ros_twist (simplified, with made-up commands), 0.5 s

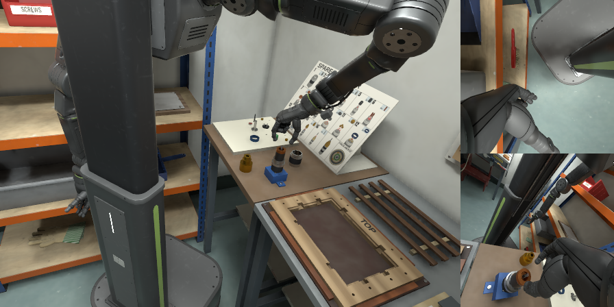R 231 -316 946, -1 0 -100, -29 96 0, 22, tips 12 15 105, 13 63 105, 5 36 62, -9 34 55, -18 33 50. L -111 273 585, -81 -5 -58, -56 -18 81, 81, tips 13 10 103, 18 -89 104, 3 -90 105, -11 -90 102, -24 -88 86. Base. Camera -521 -512 1375, 75 37 -55, 49 -87 9

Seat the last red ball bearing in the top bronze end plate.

right_twist: {linear: {x: -0.001, y: -0.001, z: 0.001}, angular: {x: 0.00, y: 0.00, z: 0.00}}
right_gripper: {position: 0.061}
right_thumb: {thumb_x: 0.002, thumb_y: -0.052, thumb_z: -0.002}
right_index: {index_x: 0.000, index_y: 0.051, index_z: -0.003}
right_middle: {middle_x: 0.000, middle_y: 0.000, middle_z: 0.000}
right_ring: {ring_x: 0.000, ring_y: 0.000, ring_z: 0.000}
right_little: {little_x: 0.000, little_y: 0.000, little_z: 0.000}
left_twist: {linear: {x: 0.000, y: 0.000, z: 0.000}, angular: {x: 0.00, y: 0.00, z: 0.00}}
left_gripper: {position: 0.081}
left_thumb: {thumb_x: 0.000, thumb_y: 0.000, thumb_z: 0.000}
left_index: {index_x: 0.000, index_y: 0.000, index_z: 0.000}
left_middle: {middle_x: 0.000, middle_y: 0.000, middle_z: 0.000}
left_ring: {ring_x: 0.000, ring_y: 0.000, ring_z: 0.000}
left_little: {little_x: 0.000, little_y: 0.000, little_z: 0.000}
cmd_vel: {linear: {x: 0.000, y: 0.000}, angular: {z: 0.000}}
